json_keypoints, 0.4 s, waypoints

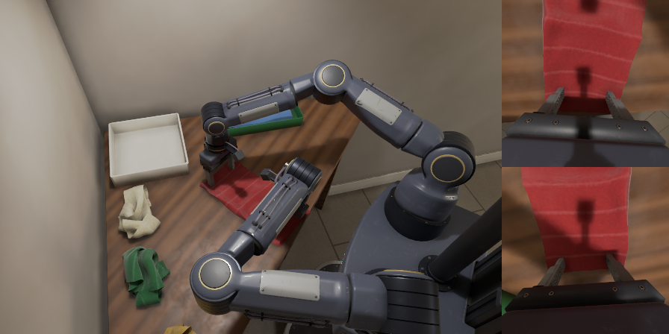R 603 -26 15, -7 1 -100, 17 98 0, 80. L 366 17 15, 10 -1 -99, -17 -98 0, 80. Base. Camera 223 521 889, 28 -55 -78, -87 -50 4
{"right": {"points": [611.5, -27.3, 134.2, 594.2, -75.0, 14.6, 611.6, 23.2, 14.5]}, "left": {"points": [353.7, 18.4, 134.0, 357.4, -32.8, 14.5, 374.7, 65.9, 14.8]}, "base": [0.0, 0.0, 0.000]}

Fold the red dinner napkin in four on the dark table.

{"right": {"points": [600.2, -3.7, 132.2, 591.1, -52.7, 12.2, 592.0, 47.1, 12.9]}, "left": {"points": [336.8, 1.3, 133.2, 348.7, -48.8, 13.8, 349.4, 51.5, 13.9]}, "base": [-0.1, 0.0, 0.000]}
